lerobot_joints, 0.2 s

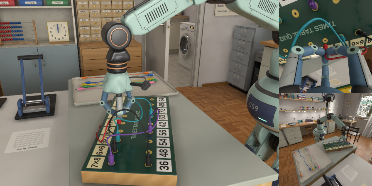R joints -4 56 57 -1 61 -22, 653 39 94, 0 -1 -100, 90 43 0, 3, tips 0 -10 131, 9 5 131, -8 3 131. Torso joints 302. Base. Camera 759 701 436, -24 -90 -37, -97 26 0
{"j1.pos": -3.5, "j2.pos": 55.5, "j3.pos": 57.0, "j4.pos": -0.8, "j5.pos": 61.4, "j6.pos": -21.5, "grip.pos": 2, "thumb_x.pos": 0.0, "thumb_y.pos": -9.5, "thumb_z.pos": 130.7, "index_x.pos": 8.9, "index_y.pos": 5.0, "index_z.pos": 131.2, "middle_x.pos": -7.8, "middle_y.pos": 3.5, "middle_z.pos": 131.2, "t1.pos": 302.2, "forward.pos": 0.0, "left.pos": 0.0, "turn_left.pos": 0.0}

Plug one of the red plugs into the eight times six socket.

{"j1.pos": -3.8, "j2.pos": 55.6, "j3.pos": 58.2, "j4.pos": -0.9, "j5.pos": 60.1, "j6.pos": -21.3, "grip.pos": 0, "thumb_x.pos": 0.0, "thumb_y.pos": -5.6, "thumb_z.pos": 128.2, "index_x.pos": 1.9, "index_y.pos": 1.1, "index_z.pos": 126.5, "middle_x.pos": -0.6, "middle_y.pos": 0.0, "middle_z.pos": 125.3, "t1.pos": 302.2, "forward.pos": 0.0, "left.pos": 0.0, "turn_left.pos": 0.0}
